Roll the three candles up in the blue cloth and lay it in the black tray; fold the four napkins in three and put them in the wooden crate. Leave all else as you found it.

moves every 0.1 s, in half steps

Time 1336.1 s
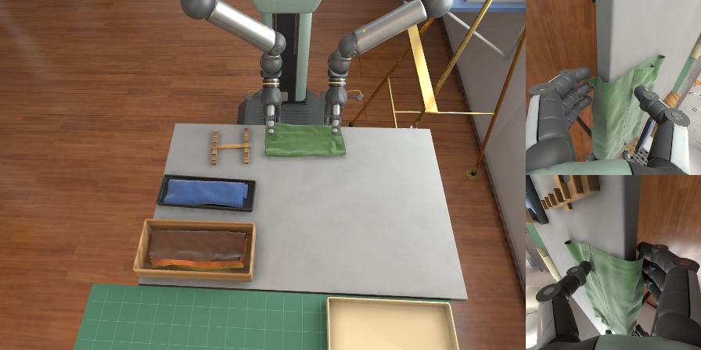C558 R499773474499571429506571570064t500459645i523540646m500540647r477541647e446671515 L553774474491571430495429429060t500539645i523461647m500461646r477461647e626682523

R499498512t500504500i500497500 L500494506t500497500i500503500m500503500r500503500
R499498510t500501500i500499500m500499500r500499500 L498494506i500501500m500501500r500501500
R501496510t500504500i500496500m500496500r500497500 L498494506t500494500i500504500m500504500r500504500
R501494510t500504500i500495500m500495500r500495500 L498492506t500499500i500503500m500503500r500503500
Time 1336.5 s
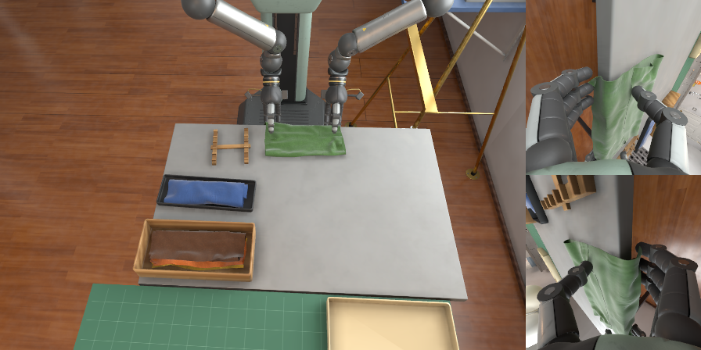C558 R499773476499571429506571570058t500462645i523537646m500537647r477538647e446671515 L553773475491571430495429429052t500534645i523464647m500465647r477465647e626682523

R499494508t500505500i500495500m500495500 L498492506t500497500i500502500m500502500r500502500
R498494506t500501500i500499500m500499500r500499500 L498494504t500492498i500505499m500504499r500504499
Rt500505499i500498500m500497500r500498500 L498494504t500499500i500501500m500501500r500501500
R500496504t500501500m500499500 Lt500502500i500502500m500502500r500502500
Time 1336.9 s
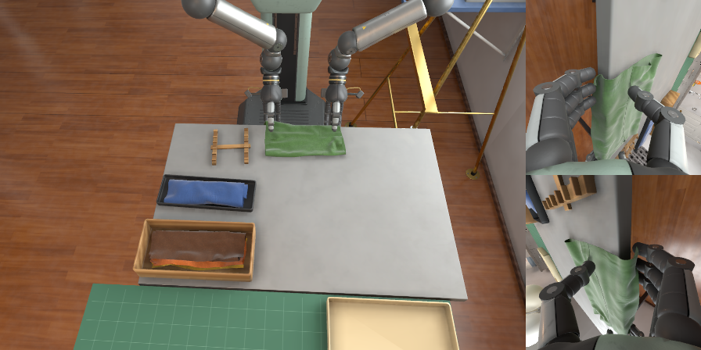C558 R499772477499571429506571571050t500466645i523534647m500533647r477534647e447670515 L553772476491571430495429429046t500530644i523467646m500467646r477467646e626681523

Rt500504500i500498500m500498500r500498500
Rt500509498i500495499m500495499r500495499
Rt500501500i500499500m500499500r500499500
Rt500498500
Rt500497501i500500501m500501501r500500501 Li500499500m500499500r500499500
